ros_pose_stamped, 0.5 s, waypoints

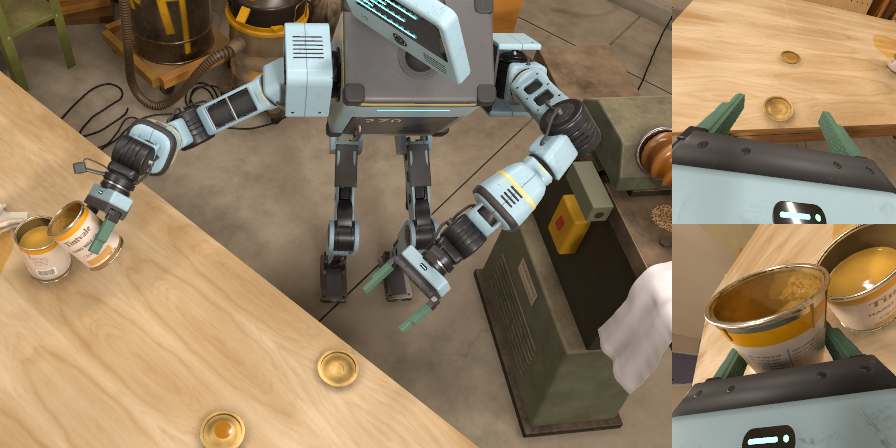R 479 -720 195, 75 -46 -48, -66 -56 -49, 90. L 666 -111 211, 49 -75 -44, -85 -53 -2, 104. Camera 1421 -355 1402, -63 10 -77, 8 99 7
right_pose: {position: {x: 0.4793, y: -0.7204, z: 0.1952}, orientation: {x: -0.722, y: 0.468, z: -0.509, w: 0.012}}
right_gripper: {position: 0.0895}
left_pose: {position: {x: 0.6662, y: -0.1108, z: 0.2110}, orientation: {x: 0.740, y: -0.416, z: 0.467, w: 0.248}}
left_gripper: {position: 0.1041}

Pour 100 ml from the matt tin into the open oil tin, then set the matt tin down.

right_pose: {position: {x: 0.4866, y: -0.6907, z: 0.1922}, orientation: {x: -0.733, y: 0.421, z: -0.530, w: -0.065}}
right_gripper: {position: 0.0801}
left_pose: {position: {x: 0.6660, y: -0.1104, z: 0.2112}, orientation: {x: 0.740, y: -0.416, z: 0.467, w: 0.248}}
